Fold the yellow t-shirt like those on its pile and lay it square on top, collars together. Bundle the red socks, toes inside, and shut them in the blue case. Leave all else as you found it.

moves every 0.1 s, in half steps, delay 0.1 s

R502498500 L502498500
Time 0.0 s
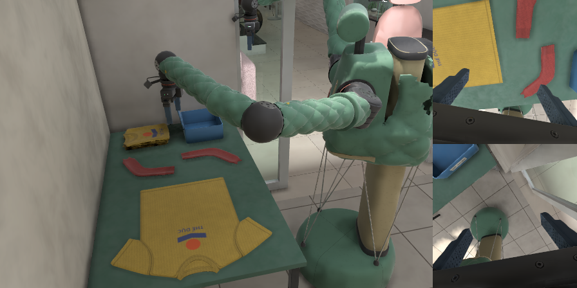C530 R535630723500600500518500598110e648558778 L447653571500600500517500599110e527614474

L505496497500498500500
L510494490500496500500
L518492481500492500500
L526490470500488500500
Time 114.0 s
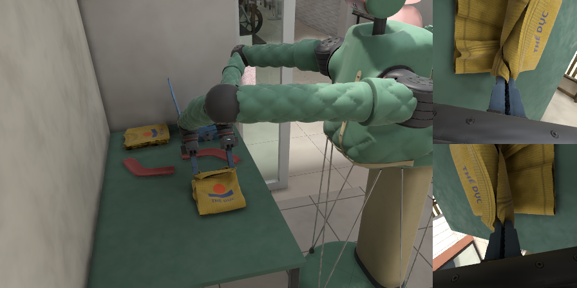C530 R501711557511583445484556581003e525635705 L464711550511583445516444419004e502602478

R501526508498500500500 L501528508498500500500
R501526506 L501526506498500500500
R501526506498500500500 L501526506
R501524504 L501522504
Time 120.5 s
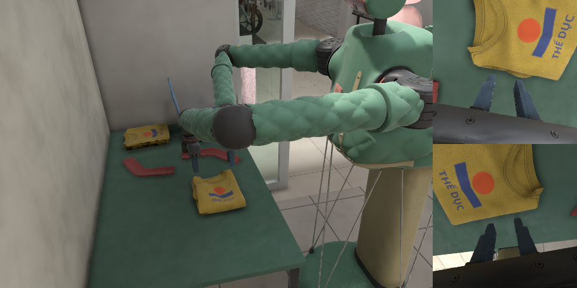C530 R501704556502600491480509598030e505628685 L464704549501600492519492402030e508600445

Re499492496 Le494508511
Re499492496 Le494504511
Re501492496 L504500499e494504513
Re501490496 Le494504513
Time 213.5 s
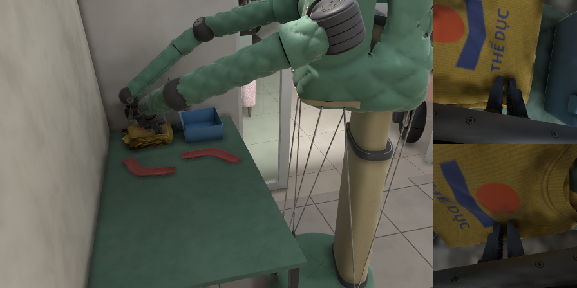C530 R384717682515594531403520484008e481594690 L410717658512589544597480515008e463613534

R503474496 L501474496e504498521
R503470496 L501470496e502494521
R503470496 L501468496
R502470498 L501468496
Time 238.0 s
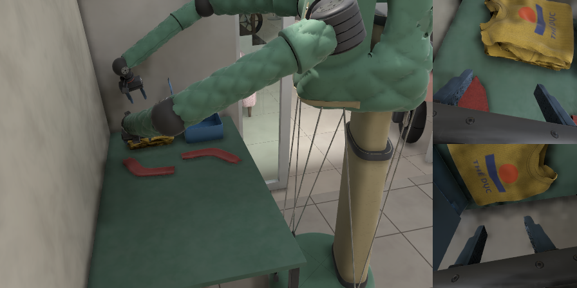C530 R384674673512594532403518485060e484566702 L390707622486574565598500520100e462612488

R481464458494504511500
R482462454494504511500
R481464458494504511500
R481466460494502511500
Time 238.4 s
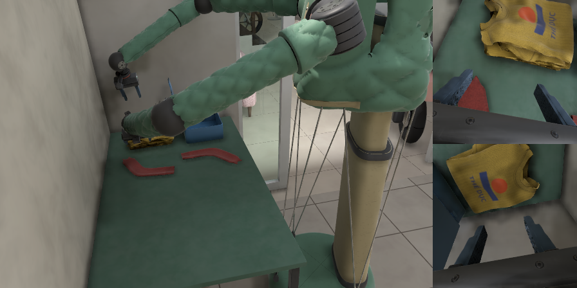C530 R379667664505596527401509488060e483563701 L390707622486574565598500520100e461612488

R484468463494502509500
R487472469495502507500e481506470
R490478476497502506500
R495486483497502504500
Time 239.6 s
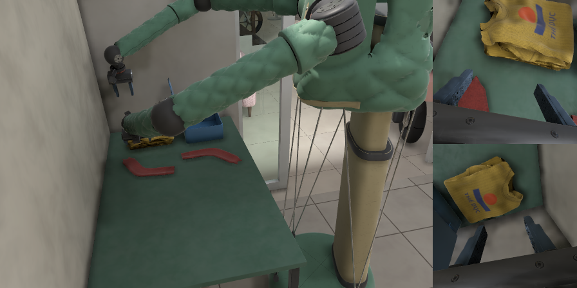C530 R375661657499597523401501489060e483566702 L390707622486574565598500520100e462612488

Re500584490 L504496499
Re500582486
Re501580482
Re496576475
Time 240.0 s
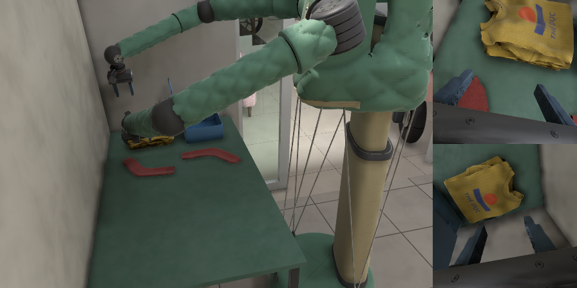C530 R375661657499597522401501489060e487581704 L390707622486574565598500520100e461612488

Re499576473
Re497576469
Re498576465
Re498570463
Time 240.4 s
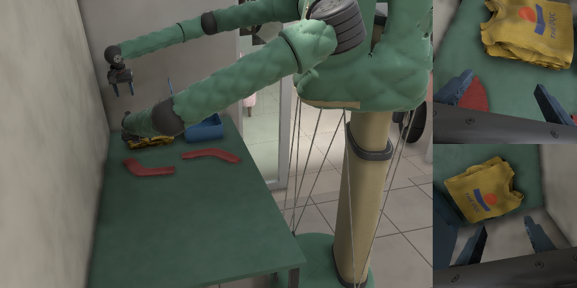C530 R375661657499597522401501489060e490596703 L390707622486574565598500520100e462612488

Re497570459
Re498568455
Re496566451
Re495560448
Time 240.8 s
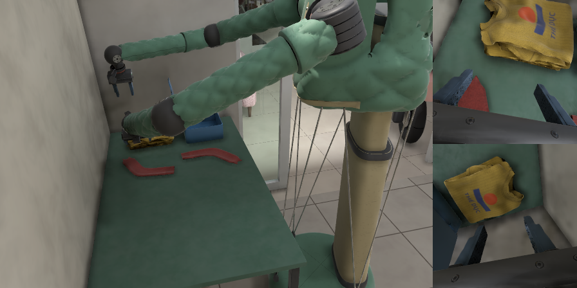C530 R375661657499598522401501489060e492610699 L390707622486574565598500520100e462612488

Re495560446
Re494556444
Re494552440
Re493550438
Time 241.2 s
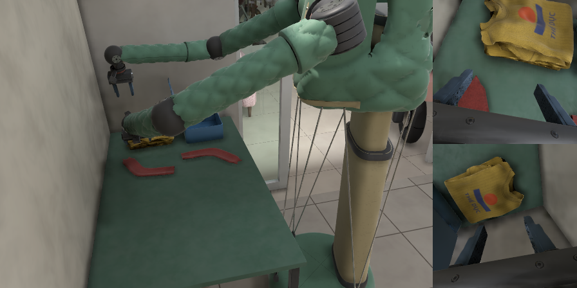C530 R375661657499598522401501490060e494624690 L390707622486574565598500520100e462612488

R502496498e493544438
Re491540435
hold
R503498496e487502471
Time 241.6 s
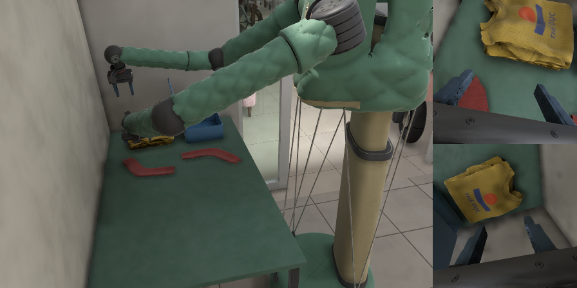C530 R375661657499598522401501490060e496633682 L390707622486574565598500520100e461612488

hold
hold
hold
R506490499500502502500 L503494496500500500497
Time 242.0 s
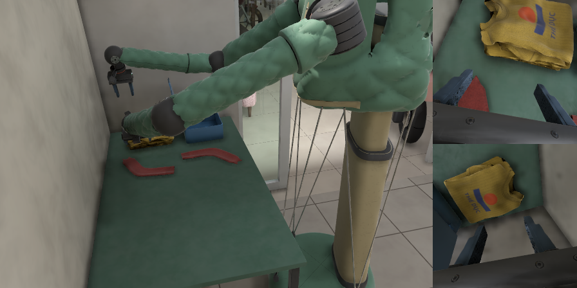C530 R375662657499597522401501489060e496634681 L390707622486574565598500520100e462612488

R508484499499504506500 L503494496498498498495
R514476500498506510500 L503492494499496496500
R520468501498510512500 L503490494497494493500
R524460504495514515500 L501490492495492491500
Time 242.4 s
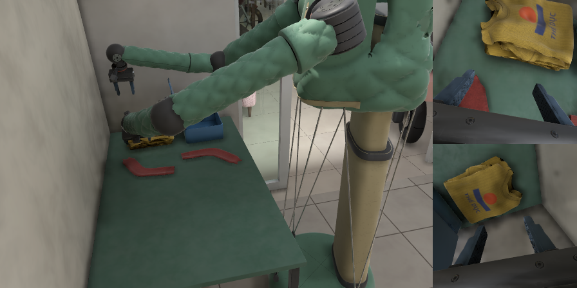C530 R377658658494597522400496493060e499636684 L390706621487575565597498522095e461611488

R528458505495514517500 L499488494495492491495
R532456506495516519500 L501492492495492493500
R534456504495518519500 L501494494497492493500
R536456504493516519500 L499494496497492491500
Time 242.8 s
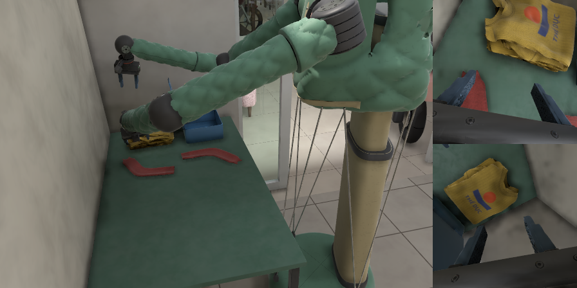C530 R383649659483597519402482506060e506641689 L390705620488578561596493528090e460608489

R537460507493516519500 L499496496497490491495
R537466507493516517500 L499496496497488493500
R540474505494514513500 L499498496497488493500
R540480505492512511500 L499498496495488493500e497500530
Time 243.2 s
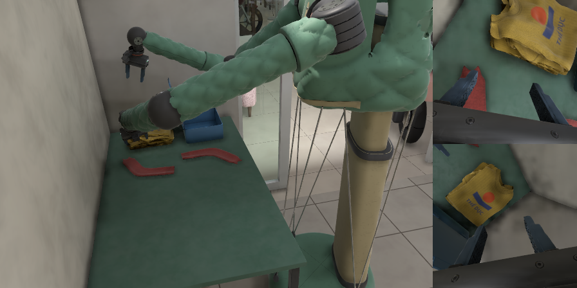C530 R391642661472595516407469519060e514646693 L389705619488580559592488536085e459607490

R544484506492512511500 L499500496495484491495
R550486507492510511500 L496498497495482491500
R556484508492510511500e536530504 L497502495495482491500
R557484508492510511500 L497500495495480491500
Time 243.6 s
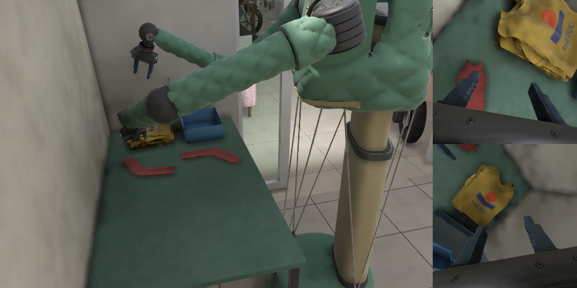C530 R401639663465593513412463529060e524652696 L388706619487583554586483547080e457603493

R561486509492510511500 L497504493495478491495
R565488509492510511500 L495502495495478491500e495498538
R569490510490510510500 L495502495494476489500
R571488512490510508500 L495500495494474489500
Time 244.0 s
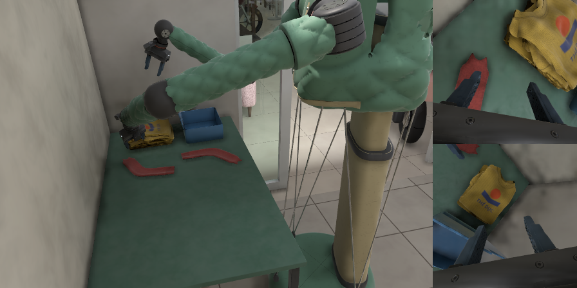C530 R417636666457590509419457539060e537659700 L386707618484586548574478564075e456599497

R573488511492510509500 L497504495494474489495
R572490509492510509500e555528501 L495504495494472491500
R573492511493510507500e557528498 L495504495494470491500
R575492511493510507500e557524502 L493504495494470489500
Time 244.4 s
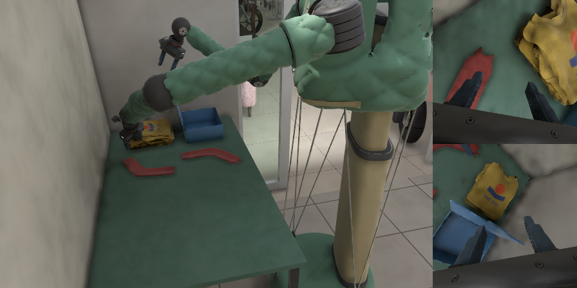C530 R433634669452587507425455548060e551665702 L385709617482590540556476579070e455597502

R573492511493510507500e560504529 L495506495494470489495
R571494512495510505500e565480560 L497506495494470489500
R569494512495510503500e563478556 L493504495494470489497
R567496510493510503500e556484538 L495504495492470488500
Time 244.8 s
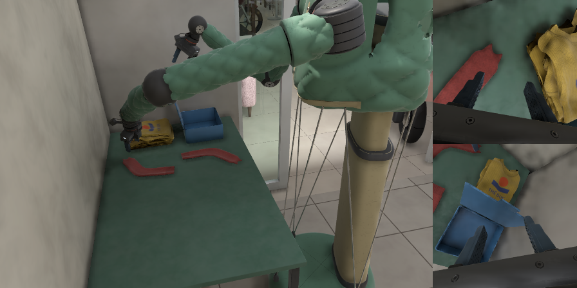C530 R447634672448585507431454555060e567664712 L383711617482593533537476590062e454596507

R564496507494510501500e557476545 L495504495492470488500
R565498511496512499500e556480538 L493504495494468489500
R565504513496512499500e557492522 L493506495494468491495
R566510516494512499500e567478534 L497506495494470491500
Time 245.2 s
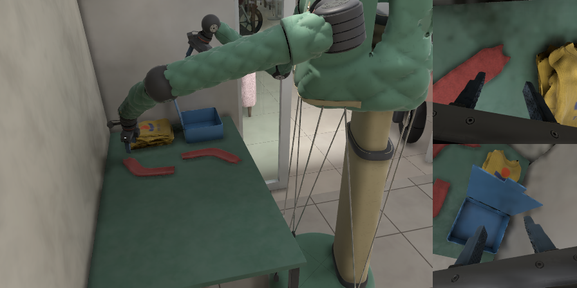C530 R461634675448585508436456563060e582660719 L381713616484596524512478597057e455596514

R568516518494512497500e575472537 L495504495494470491500
R571520523494514497500e578486518 L494504497494472491500
R571526525494514497500e580502498 L494506497494472491495
R570530527494514497500e583508488 L495504495494472491500
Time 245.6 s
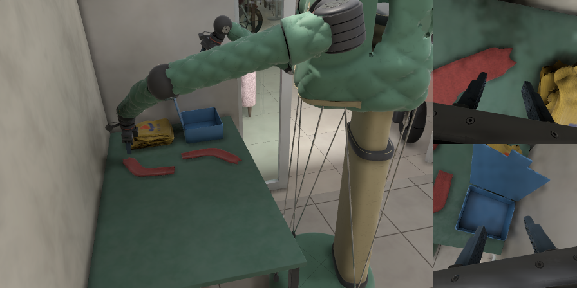C530 R476638680450586509443460571060e601657724 L379715616487598515489483598052e456598521

R572534527495514495500e588508483 L497504495494474491500
R570536529495514495500e585508476 L495504493495476491500
R570538531495514495500e588508473 L497504495495478493495
R568538530495514495500 L497504495495480493500
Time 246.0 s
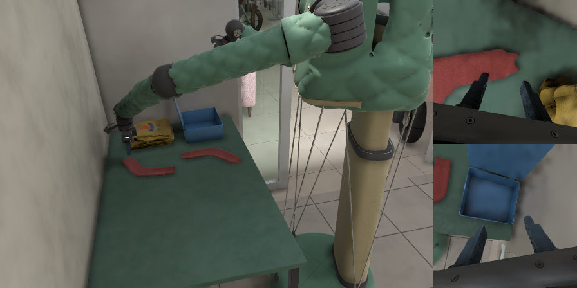C530 R491647687454588510449465579060e623658719 L378717615492599509468489594047e457600527

R566540530495514495500 L496502497495480493500
R562540529497512495500 L497502495495482495500
R560540529497512495500 L497504495495482495495
R554536526494510497500 L499502496497484495500
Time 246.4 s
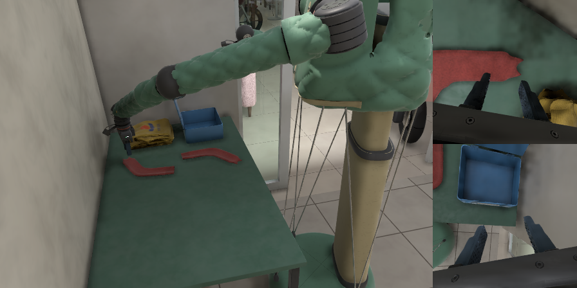C530 R507657695458590511457470585060e643658711 L376718615496600504453495588042e459604534

R552534525494510497500 L501500496497486495497
R545530522497510495500 L499498496496488497500
R541528521499508496500e533502471 L502500498498490498500
R531522518498506498500e525502476 L501500496498492498500
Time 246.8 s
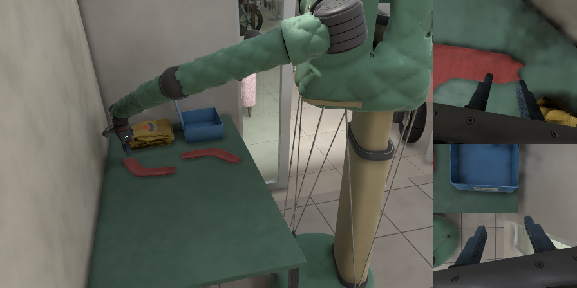C530 R517665701462592510462474589060e656658703 L376719615499600501444498583039e461606538

R527518511498506498500 L501498494498494498495
R519512507 L503496496498496500500
R513506504500502500500
R508502501500502500500
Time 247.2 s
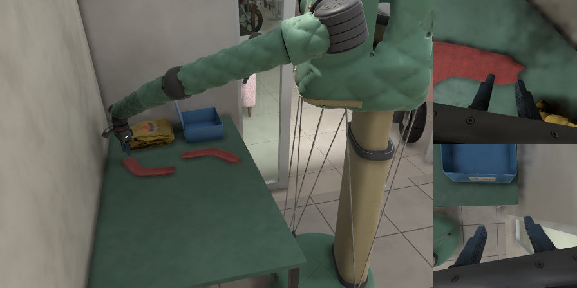C530 R521668703463592511464475590060e661657699 L376720615500600500442500581034e462607541

hold
hold
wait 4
R500498498
hold
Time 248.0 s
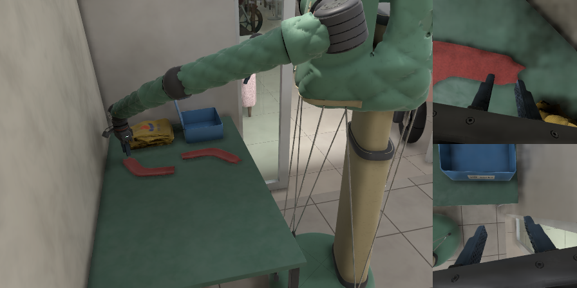C530 R521668703463592511465476590060e661657699 L376720615500600500442500581034e462607541

hold
R503496496
R503500496e486508508 L503500496e513518531
R502514498e486522508 L503512496e513532531
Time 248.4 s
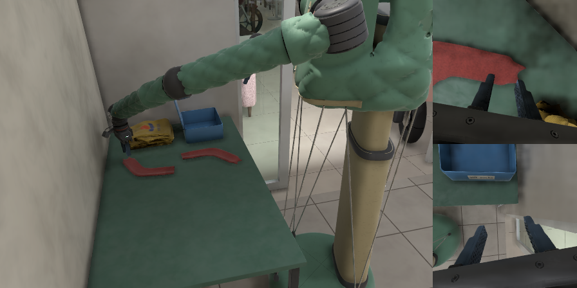C530 R521669703463592511465476590060e661658699 L375721614500600500442500581034e462607541

R502530498e486536508 L504528499e513548529
R502538498e488544508 L505536497e514556527
R500534498e488542508 L503532496e514552527
R500522498e488530508 L503522496e514542527
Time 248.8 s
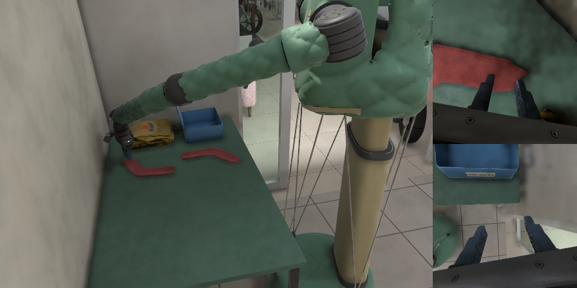C530 R521677704463592511465476590060e661666699 L375728615500600500442500581034e462615541

R503506496
hold
hold
hold
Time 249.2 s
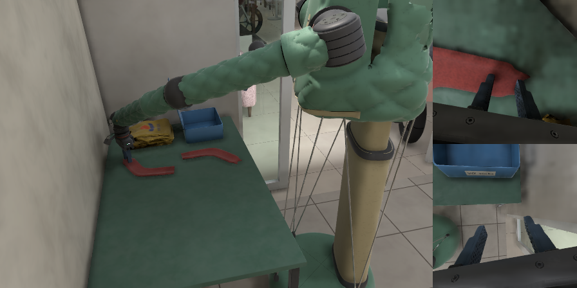C530 R521678703463592511465476590060e661667699 L375729615500600500442500581034e462616541

hold
hold
L503498496
L503502496
